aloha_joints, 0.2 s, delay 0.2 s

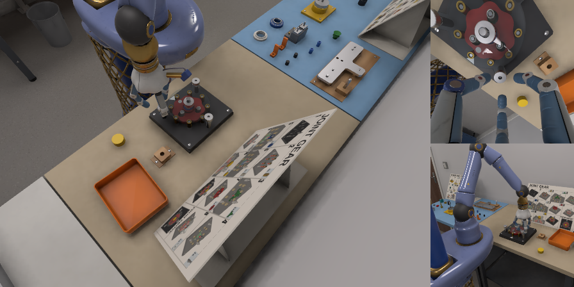R joints -7 26 -50 130 34 37 8, 332 -200 944, 0 0 -100, 24 -97 0, 46, tips 0 -31 147, 27 16 147, -27 15 146. Torso joints 584. Base. Camera 736 -418 1517, -30 36 -88, 73 68 3
[-0.129, 0.459, -0.873, 2.276, 0.597, 0.650, 0.142, 0.32, 0.000, -0.031, 0.147, 0.027, 0.016, 0.147, -0.027, 0.015, 0.146, 0.584, 0.000, 0.000, 0.000]

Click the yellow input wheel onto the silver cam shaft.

[0.138, 0.557, -0.835, 2.145, 0.645, 0.715, -0.096, 0.33, 0.000, -0.032, 0.146, 0.027, 0.016, 0.147, -0.028, 0.016, 0.146, 0.584, 0.000, 0.000, 0.000]
